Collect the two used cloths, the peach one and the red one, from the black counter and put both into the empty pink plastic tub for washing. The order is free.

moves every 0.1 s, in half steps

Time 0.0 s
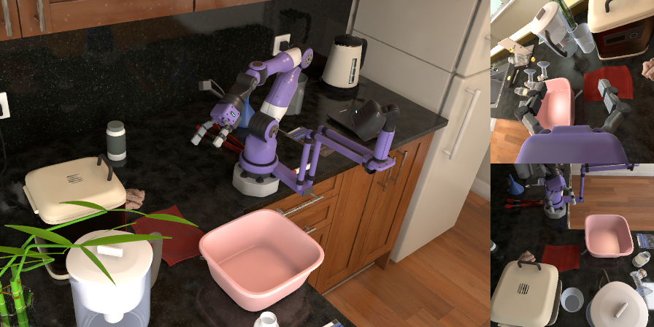C534 R490672520454551428440543568082

R500500500500500500494
R496510499506500500500
R490528497515502501486
R487542496523504499500
R482552496528504499482
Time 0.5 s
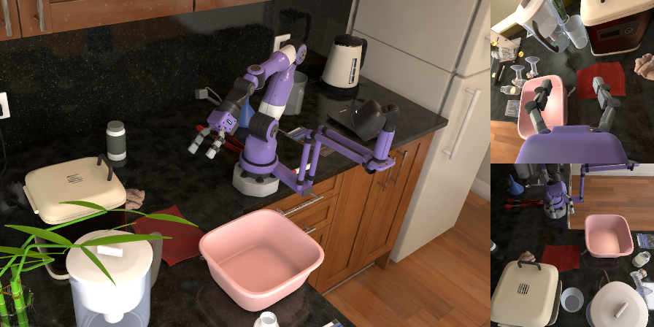C534 R488677520453559434441535573068

R480556496530504497500
R481558494531502495490
R481562494532500493500
R478564495530500491492
R478568495529500488500
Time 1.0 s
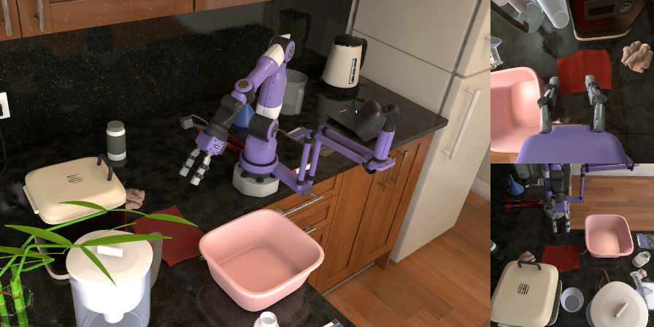C534 R482696518457580458444513582044

R477572493529500488494
R477574493527498488500
R477578493526498485500
R479572493519498485500
R483558494514498490500
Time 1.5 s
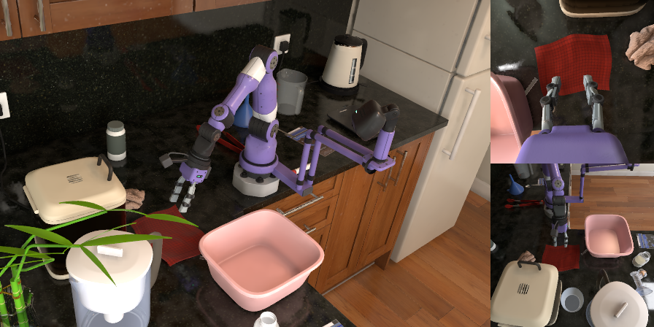C534 R476717516469592478443501582038

R489536496508500496500
hold
hold
hold
R500504500
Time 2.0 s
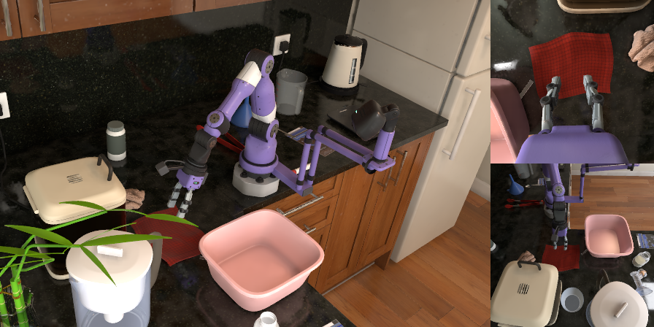C534 R475720515470593480444500583038

R497526497
R495548496
R495560496
R495562496
R495554496
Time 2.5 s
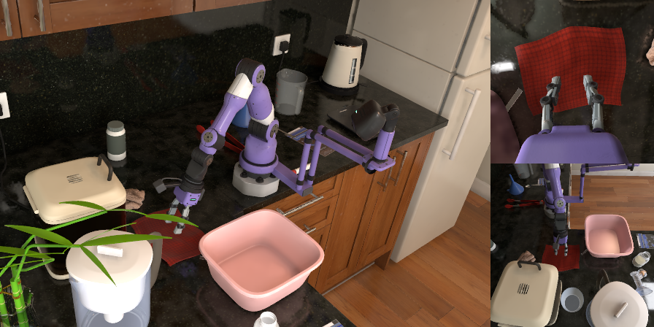C534 R473734514470593480444500583038

R497542497500500500481
R498522499
R500506500500500500461
hold
R499506502
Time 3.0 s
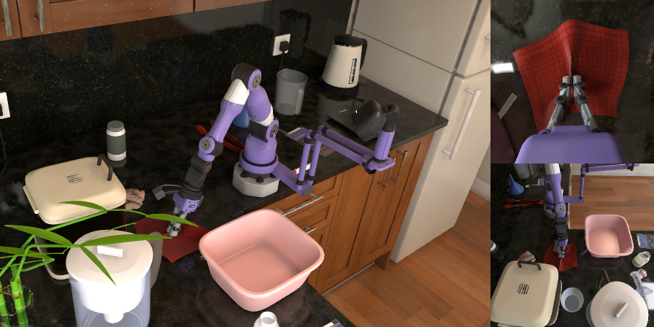C534 R473738514470593480444500583003

hold
hold
hold
R500500500
R501480503
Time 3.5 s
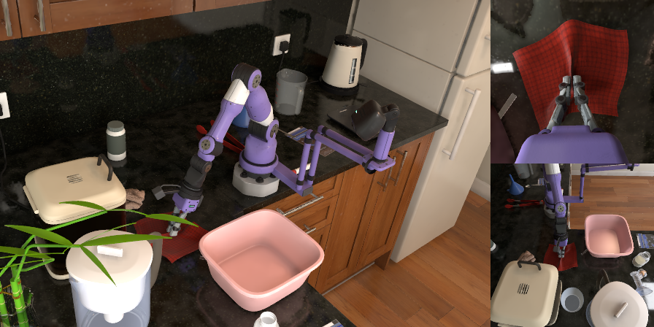C534 R473737514470593480444499583003

R501452503
R504428499498500499500
R507412498498498499500
R513406494498496499500
R518406489498494499500
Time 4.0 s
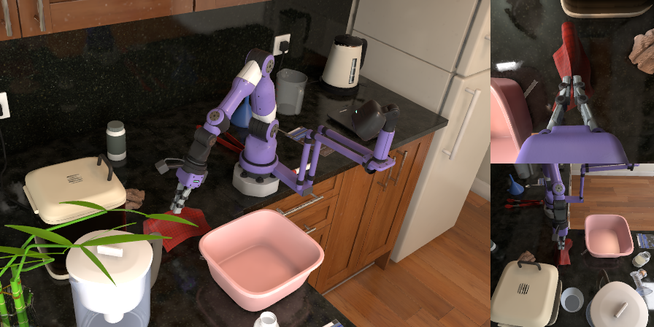C534 R475715514470593478442501582003

R524410485497492497500
R528414480497490497500
R529424476497488497500
R526438477497488497500
R517464487497492497500
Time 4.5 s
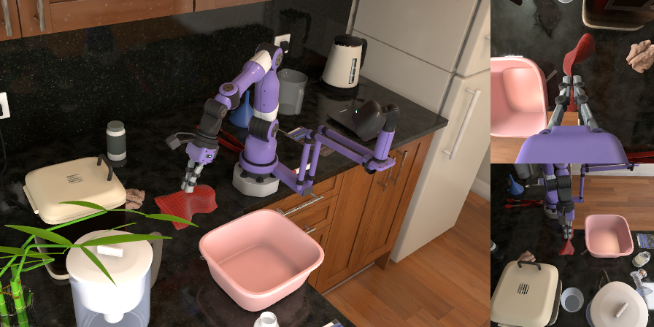C534 R482695508475593473435504576003

hold
hold
hold
hold
hold
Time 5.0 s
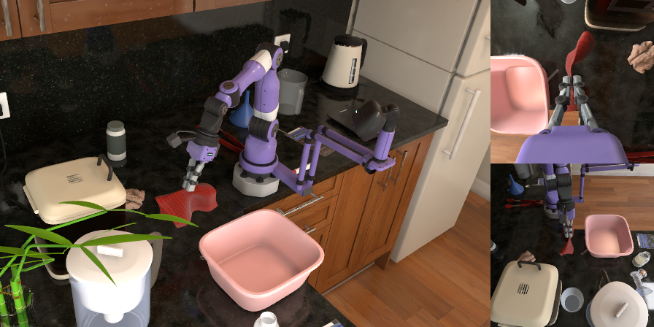C534 R483694508475593472434505575003

hold
hold
hold
R526486485498490499500
R552474471496480499500
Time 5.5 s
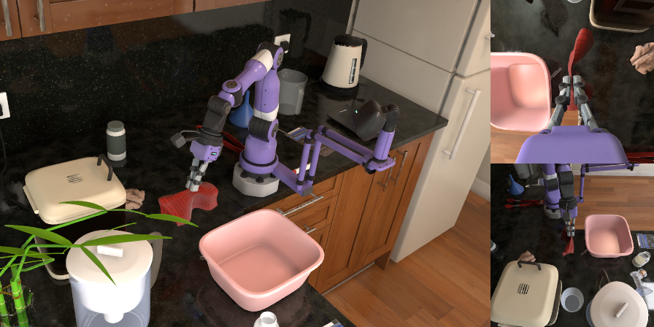C534 R487692506477593470431506572003

R569470462496474499500
R581474457496470499500
R588480455495468496500
R589486453496468494500
R589496453497468497500
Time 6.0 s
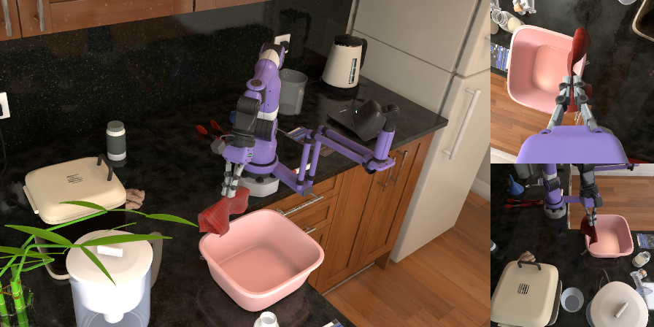C534 R510687494488592462414509550003

R589506453497468497500
R581524457497472495500
R571544462499476496500
R556562470501482498500
R538576481501488498500
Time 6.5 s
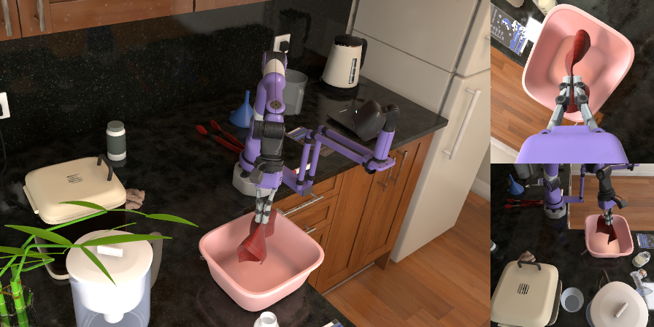C534 R528696484497592461405510531003

R520584490501494498500
R508588494503498499500
R501588498503498499500
R500584500503498499535
R498572499
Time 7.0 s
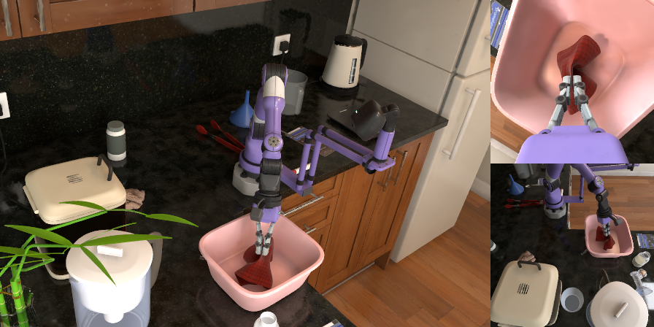C534 R531720482500593463405511528003

R497554501502500501500
R499530502
hold
hold
hold
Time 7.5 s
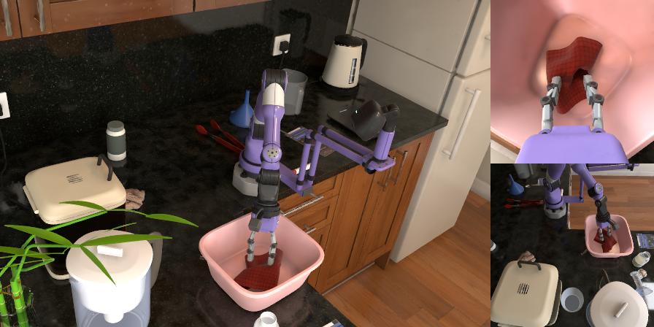C534 R531727483500593464404511528038

hold
hold
hold
R496468505500502500500
R492436512
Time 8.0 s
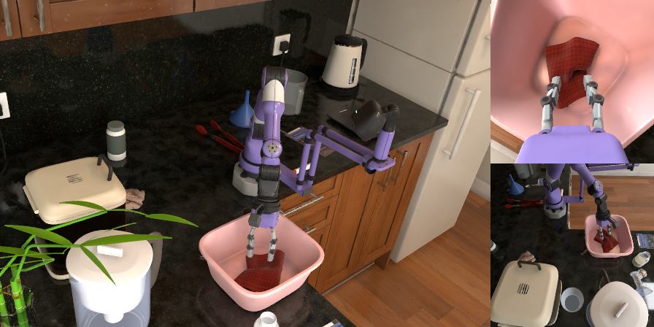C534 R530722483499593463405511528038

R485420520500506500500
R474414529500508500500
R454424538499514502500
R437442545501522503500
R425464551503526503500
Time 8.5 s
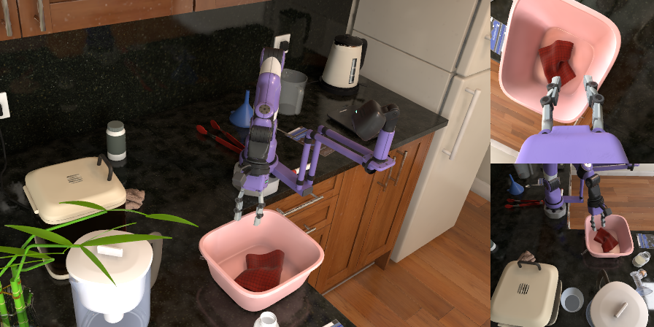C534 R518703493493593464409510541038

R415484554503530505500
R413496554501532504500
R411500555501534504500
R413502556503536503500
R415504554503536503500
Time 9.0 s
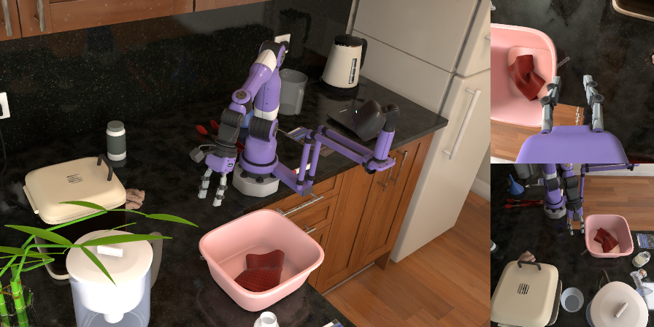C534 R496702507482593468424507565038

R414504556504536506500
R414504556504536506500
R416508559503536503500
R418514559503536503500
R418522559503534503500
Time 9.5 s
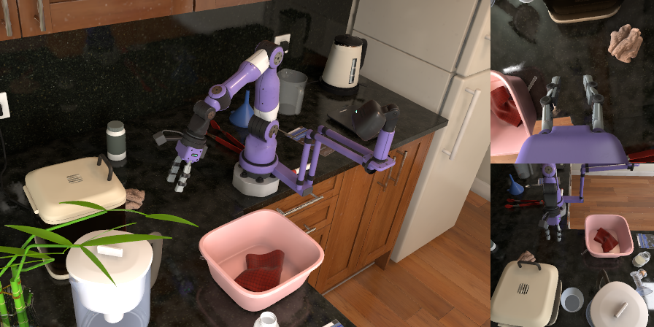C534 R471704524469593480452504588038

R418530558503534503500
R421536556503532503500
R423538557503530503500
R425540556503528503500
R428542552503526503500
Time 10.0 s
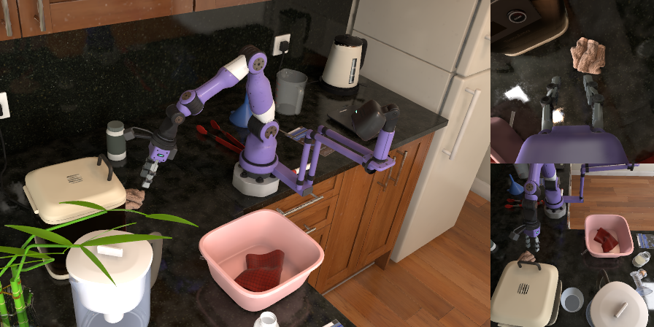C534 R449715539464593491479501598038

R440536543501522503500
R453528533502516501500
R475516519502508501500
hold
hold
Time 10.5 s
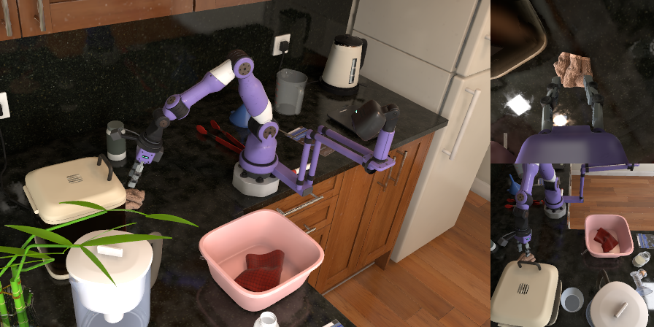C534 R441720545463593496488500599038

hold
R496524501
R491548503500502500500
R491560503
R492558504499502502500
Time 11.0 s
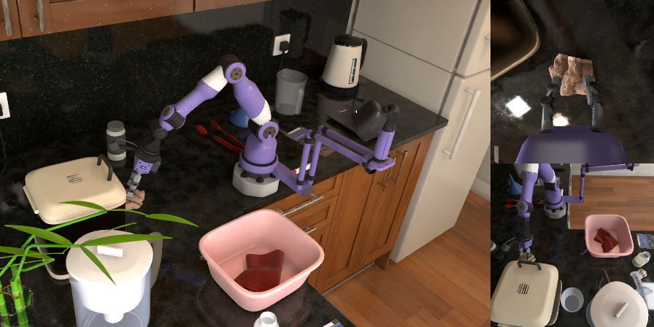C534 R440729546463593496489500599038

R494550504
R495538503500502500462
R496520501
R500508500
hold
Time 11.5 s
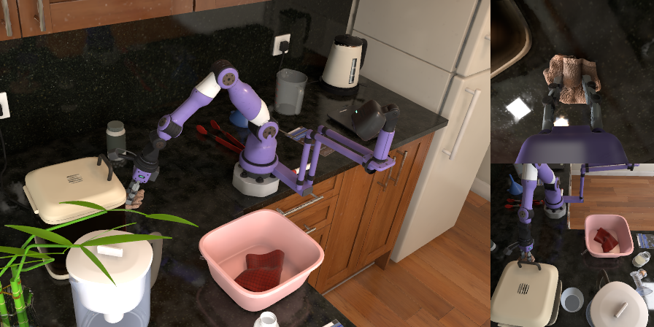C534 R438737546462593496490500600034

hold
hold
hold
hold
R501502503
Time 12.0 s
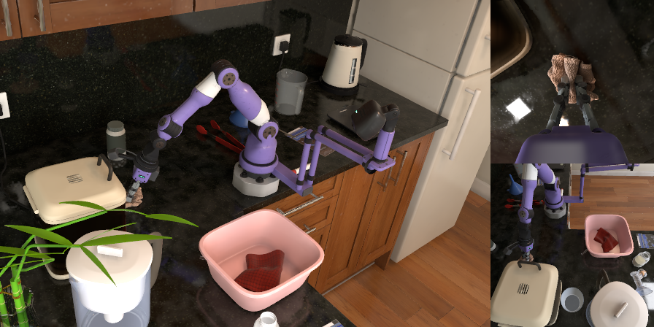C534 R438737546462592496490500600008

R504484501
R506460500500498500500
R510434495
R514420490498496499500
R523416482496492499500
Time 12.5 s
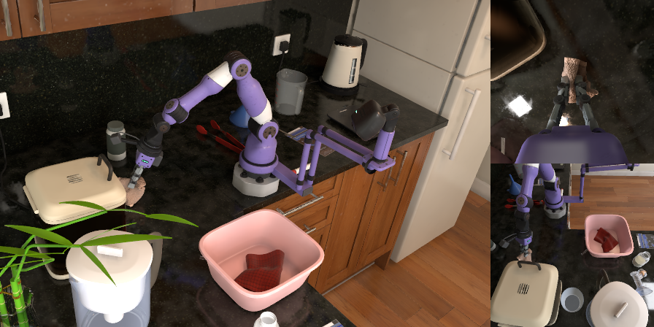C534 R441721545462592494488502599008

R528418478496490499500
R529430476496490499500
R527446475496490499500
R516470484497494497500
hold
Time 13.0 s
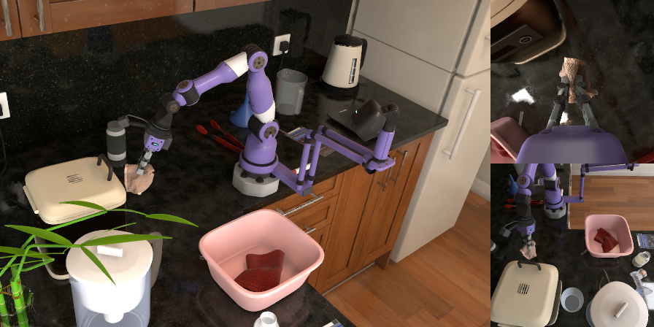C534 R448707539464593488481505598008

R500500500
hold
hold
hold
hold
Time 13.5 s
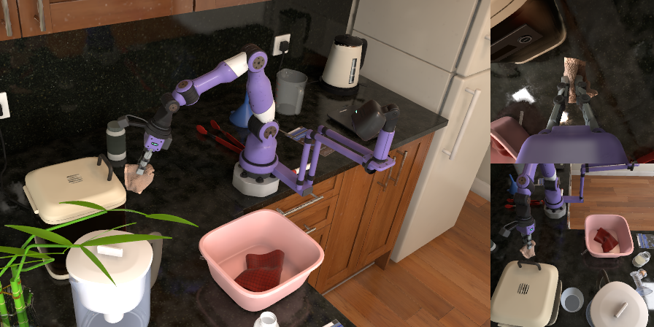C534 R448707539464593488481505598008

hold
hold
R528494480500490500500
R558488458499480502500
R576486447497472501500
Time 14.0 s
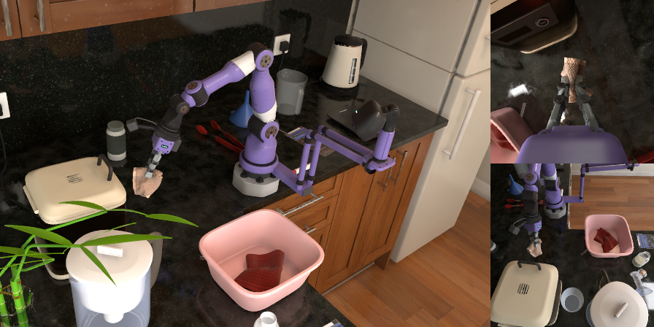C534 R456705534464592484471505596008

R584486441497468497500
R589486439497464497500
R589486439497464497500
R589486439497462497500
R589488439497462497500
